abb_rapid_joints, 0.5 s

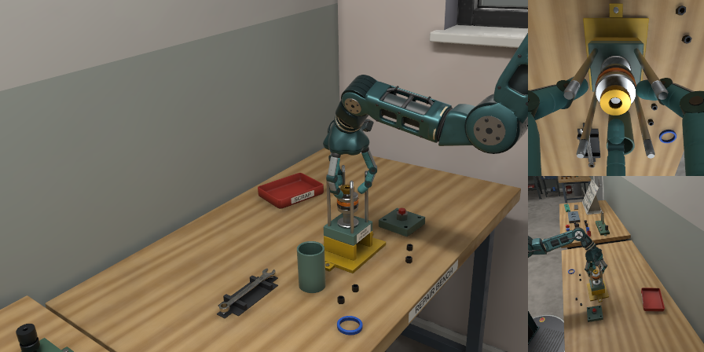R joints -34 17 84 -22 -68 -145, 484 220 173, 0 0 -100, -100 0 0, 52, tips 0 -40 153, 28 16 153, -27 15 152. Torso joints 845. Base. Camera -562 748 729, 87 -28 -41, -33 -94 -7
MoveAbsJ [-33.5,17.5,84.3,-22.4,-68.3,-144.6], vmax, fine, tool0;
g_MoveTo 52.0;
Set_thumb [0.0,-40.4,152.5];
Set_index [27.6,15.9,152.8];
Set_middle [-26.6,15.4,152.4];
Set_torso [845.0];
Set_base [0.0,0.0,0.0];

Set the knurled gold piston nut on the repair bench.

MoveAbsJ [-33.5,17.4,84.4,-22.3,-68.3,-144.7], vmax, fine, tool0;
g_MoveTo 39.3;
Set_thumb [0.0,-30.8,151.1];
Set_index [21.5,12.1,150.3];
Set_middle [-21.3,12.0,150.9];
